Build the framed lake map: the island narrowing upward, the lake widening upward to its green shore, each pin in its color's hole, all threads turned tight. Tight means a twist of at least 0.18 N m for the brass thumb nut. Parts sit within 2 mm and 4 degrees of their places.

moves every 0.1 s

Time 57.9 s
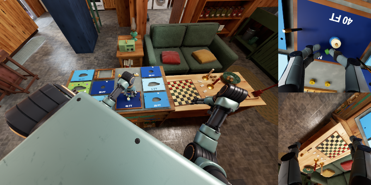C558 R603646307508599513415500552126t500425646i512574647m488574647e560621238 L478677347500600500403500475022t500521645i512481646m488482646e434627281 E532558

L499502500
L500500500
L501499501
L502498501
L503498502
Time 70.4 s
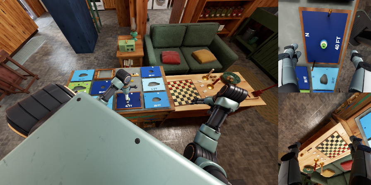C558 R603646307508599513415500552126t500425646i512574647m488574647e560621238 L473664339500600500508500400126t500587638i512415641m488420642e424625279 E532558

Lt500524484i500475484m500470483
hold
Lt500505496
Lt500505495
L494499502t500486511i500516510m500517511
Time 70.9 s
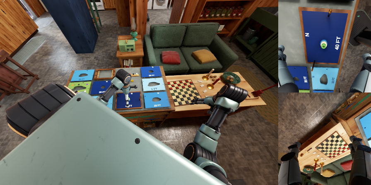C558 R603646307508599513415500552126t500425646i512574647m488574647e560621238 L473664339500600500508500400126t500601627i512400630m488398629e424625279 E532558

L485498507
L472498515t500487510
L461499521
L454499525
L452499526
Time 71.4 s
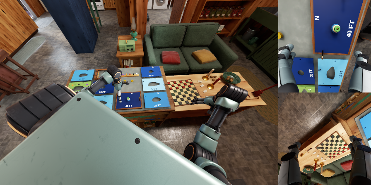C558 R603646307508599513415500552126t500425646i512574647m488574647e560621238 L456664348500600500508500400126t500586639i512415640m488415640e404612289 E532558

L453499525
L453499525
L454501525
L453504525
L454508524
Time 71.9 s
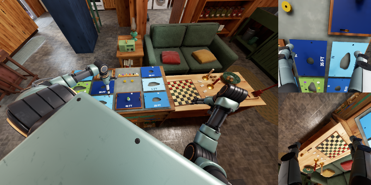C558 R603646307508599513415500552126t500425646i512574647m488574647e560621238 L432666362500600500508500400126t500586639i512415640m488415640e388590298 E532558

L454512524
L457516523
L463517520
L469516517
L474514514
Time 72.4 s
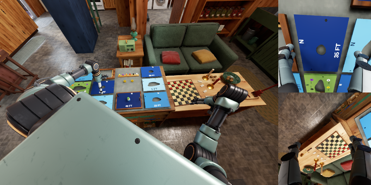C558 R603646307508599513415500552126t500425646i512574647m488574647e560621238 L412674373501600499508499400126t500586639i512415640m488415640e390590300 E532558

L482512509
L491511503
L497507500
L500503498
hold
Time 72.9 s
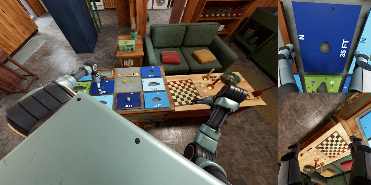C558 R603646307508599513415500552126t500425646i512574647m488574647e560621238 L408679375500600500508500400126t500586639i512415640m488415640e393595300 E532558

hold
hold
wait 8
L501502499501499500500
L501506499
L501509499501499500500
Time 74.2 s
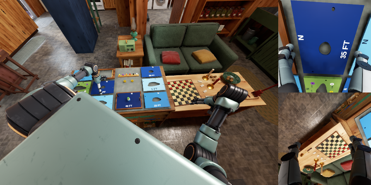C558 R603646307508599513415500552126t500425646i512574647m488574647e560621238 L408681375500600501509501400126t500586639i512415640m488415640e394595300 E532558

L501509499
L501508499
L501507499
L500506498
L500503499
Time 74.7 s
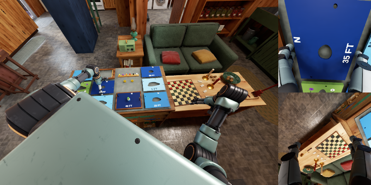C558 R603646307508599513415500552126t500425646i512574647m488574647e560621238 L408685375500600501509501400126t500586639i512415640m488415640e397599300 E532558

hold
L500499499
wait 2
Lt500495503i500503502m500506503
hold
Lt500499500i500503502m500505503
Lt500501499i500503502m500499499
Li500503502
Lt500501499i500503502m500499499
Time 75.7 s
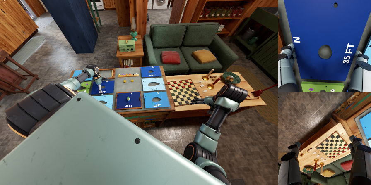C558 R603646307508599513415500552126t500425646i512574647m488574647e560621238 L408685375500600501509501400126t500586639i512418642m488417641e397599300 E532558

Lt500498501i500500499m500502501
Lt500494503i500502501m500505503
Lt500491505i500505502m500508504
Lm500506503
Li500506503m500506503
Li500506503m500507503
L500497499t500492504
L500496498i500506503
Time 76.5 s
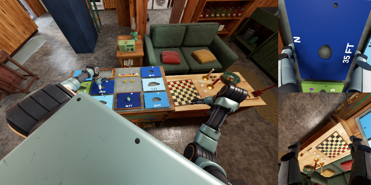C558 R603646307508599513415500552126t500425646i512574647m488574647e560621238 L408685375500600501509501400126t500584640i512419642m488419642e397599300 E532558

L500494498
L501491499
L503484498
L506477495
L513468491
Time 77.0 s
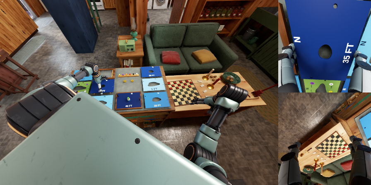C559 R603646307508599513415500552126t500425646i512574647m488574647e560621237 L410678374500600501509501400126t500584640i512419643m488419642e393595300 E532558

L521459488
L531463482
L540477476
L548489472
L550494471
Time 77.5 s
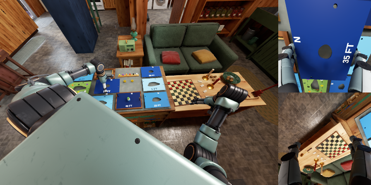C558 R603646307508599513415500552126t500425646i512574647m488574647e560621238 L429666364500600501509501400126t500584640i512419643m488419642e386585299 E532558

L550497471
L550498471
L550498472499501500500
L551497471
L549498472
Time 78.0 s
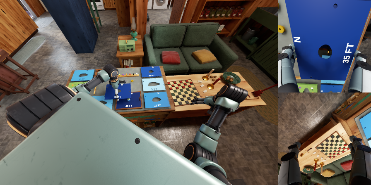C558 R603646307508599513415500552126t500425646i512574647m488574647e560621238 L455665350500600500508500400126t500584640i512419643m488419642e399607291 E532558

L547498473
L540498477
L533498480
L525501485
L515505491
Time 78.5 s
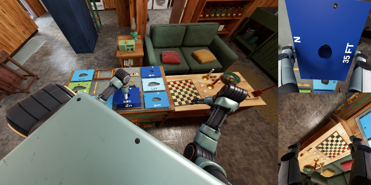C558 R603646307508599513415500552126t500425646i512574647m488574647e560621238 L472665340500600500508500400126t500584640i512419643m488419642e422624281 E532558

L506505495
L501503498
hold
hold
hold
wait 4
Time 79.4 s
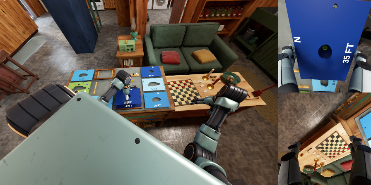C558 R603646307508599513415500552126t500425646i512574647m488574647e560621238 L473667340500600500508500400126t500584640i512419643m488419642e424625279 E532558

L500501499
L500504499
L500504498
L500503499
L500502499
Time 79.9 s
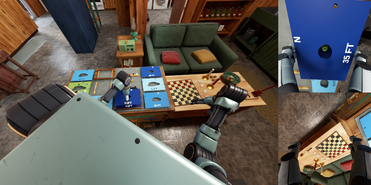C558 R603646307508599513415500552126t500425646i512574647m488574647e560621238 L473669340500600500508500400126t500584640i512419643m488419642e425625278 E532558

L500503499
L500503499
L500503499
hold
hold
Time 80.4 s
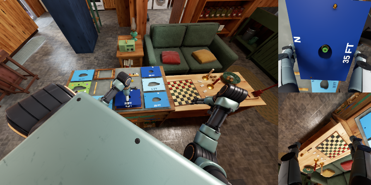C558 R603646307508599513415500552126t500425646i512574647m488574647e560621238 L473671340500600500508500400126t500584640i512419643m488419642e425626277 E532558

hold
L500507499
L500515499
L500520499
L500519499
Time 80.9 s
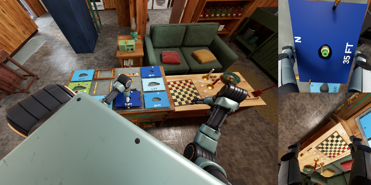C558 R603646307508599513415500552126t500425646i512574647m488574647e560621238 L473677340500600500508500400126t500584640i512419643m488419642e426626276 E532558

L500516499
L500512498t500494503i500504502m500505503
L500506498t500498501i500501501m500502501
L500502499t500501499i500499499m500499499
Lt500502498i500498498m500498498
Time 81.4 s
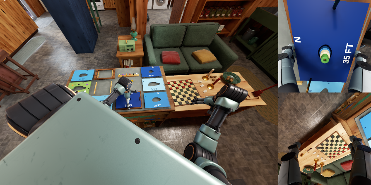C558 R603646307508599513415500552126t500425646i512574647m488574647e560621238 L473681340500600500508500400126t500585640i512418642m488418642e428627274 E532558

Lt500504498i500497498m500497498
Lt500505497i500495497m500495497
Li500495496
Li500496497m500496497
hold
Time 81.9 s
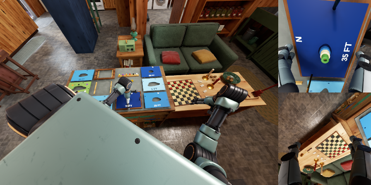C558 R603646307508599513415500552126t500425646i512574647m488574647e560621238 L473681340500600500508500400126t500589637i512413638m488413638e428627274 E532558

hold
hold
hold
L499486499
L499472500t500497502i500503502m500503502
L496459503i500501501m500500501
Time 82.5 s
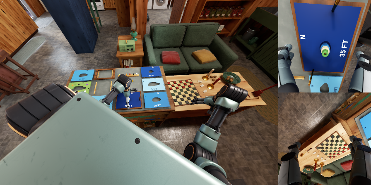C558 R603646307508599513415500552126t500425646i512574647m488574647e560621238 L473674340500600500508500400126t500588637i512413638m488413638e426626276 E532558

L489456507t500493504i500504502m500503502
L473468518t500499501i500499500m500499500
L459487528t500496502i500503501m500503501
L450498534t500501499i500500501m500502501
L451500534i500501501m500502501
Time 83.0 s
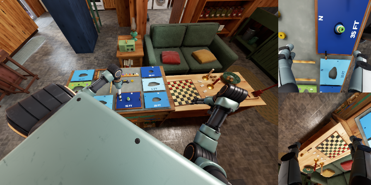C558 R603646307508599513415500552126t500425646i512574647m488574647e560621238 L455664352500600500508500400126t500584639i512415640m488415639e406613290 E532558

L450499534t500502499
L451500533
L452503533
L453507533
L455513532
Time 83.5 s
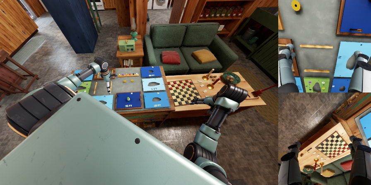C558 R603646307508599513415500552126t500425646i512574647m488574647e560621238 L430667370500600500508500400126t500586639i512415640m488415640e394596300 E532558

L458517529
L465517523
L474513516
L487506507
hold
